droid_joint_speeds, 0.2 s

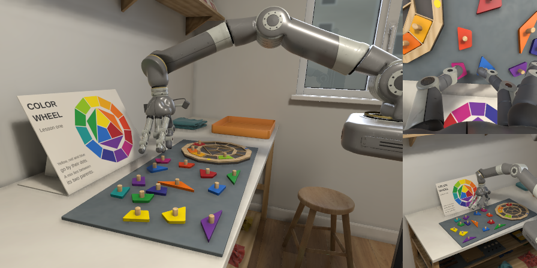R joints -12 61 17 55 -38 87 -108, 707 239 87, -15 -1 -99, -31 95 4, 32, tips 0 -29 176, 30 125 157, 0 27 178, -30 123 159. Torso joints 711. Camera 121 934 341, 52 -82 -23, -84 -54 4

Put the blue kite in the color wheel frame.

[-0.24, 0.14, 0.03, -0.20, 0.03, -0.12, 0.25, 0.79, 0.000, 0.000, 0.000, 0.000, 0.000, 0.000, 0.000, 0.000, 0.000, 0.000, 0.000, 0.000, 0.000]
